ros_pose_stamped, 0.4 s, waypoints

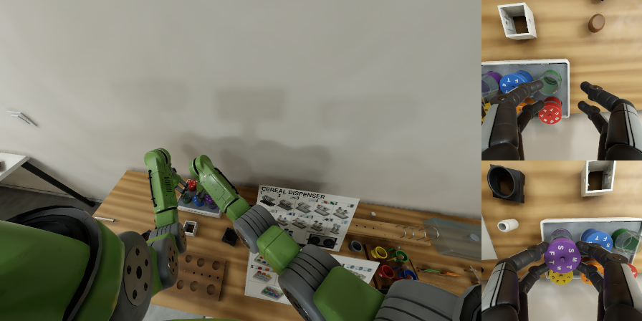R 458 224 138, 0 0 -100, 3 100 0, 39, tips 19 -26 146, 18 29 146, -18 28 146, -18 -26 146. L 463 404 143, 0 -1 -100, 10 100 -1, 57, tips 18 36 146, 18 -36 146, -18 -36 146, -18 36 147. Base. Camera 110 15 881, 63 10 -77, 16 -99 0
right_pose: {position: {x: 0.4577, y: 0.2242, z: 0.1383}, orientation: {x: -0.017, y: -1.000, z: 0.002, w: 0.000}}
right_gripper: {position: 0.0388}
right_thumb: {thumb_x: 0.0190, thumb_y: -0.0259, thumb_z: 0.1455}
right_index: {index_x: 0.0184, index_y: 0.0289, index_z: 0.1457}
right_middle: {middle_x: -0.0184, middle_y: 0.0284, middle_z: 0.1457}
right_ring: {ring_x: -0.0184, ring_y: -0.0261, ring_z: 0.1459}
left_pose: {position: {x: 0.4626, y: 0.4039, z: 0.1429}, orientation: {x: -0.049, y: -0.999, z: 0.004, w: 0.002}}
left_gripper: {position: 0.0566}
left_thumb: {thumb_x: 0.0182, thumb_y: 0.0363, thumb_z: 0.1462}
left_index: {index_x: 0.0184, index_y: -0.0363, index_z: 0.1463}
left_middle: {middle_x: -0.0184, middle_y: -0.0363, middle_z: 0.1464}
left_ring: {ring_x: -0.0184, ring_y: 0.0358, ring_z: 0.1469}
base: {forward: 0.0000, left: 0.0000, turn_left: 0.000}

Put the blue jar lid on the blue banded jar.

right_pose: {position: {x: 0.4575, y: 0.2223, z: 0.1303}, orientation: {x: -0.017, y: -1.000, z: 0.002, w: 0.000}}
right_gripper: {position: 0.0242}
right_thumb: {thumb_x: 0.0179, thumb_y: 0.0038, thumb_z: 0.1325}
right_index: {index_x: 0.0224, index_y: -0.0131, index_z: 0.1267}
right_middle: {middle_x: -0.0144, middle_y: -0.0155, middle_z: 0.1238}
right_ring: {ring_x: -0.0134, ring_y: 0.0149, ring_z: 0.1269}
left_pose: {position: {x: 0.4625, y: 0.4042, z: 0.1428}, orientation: {x: -0.049, y: -0.999, z: 0.004, w: 0.002}}
left_gripper: {position: 0.0565}
left_thumb: {thumb_x: 0.0181, thumb_y: 0.0362, thumb_z: 0.1462}
left_index: {index_x: 0.0184, index_y: -0.0360, index_z: 0.1463}
left_middle: {middle_x: -0.0184, middle_y: -0.0368, middle_z: 0.1464}
left_ring: {ring_x: -0.0184, ring_y: 0.0357, ring_z: 0.1470}
base: {forward: 0.0000, left: 0.0001, turn_left: 0.000}
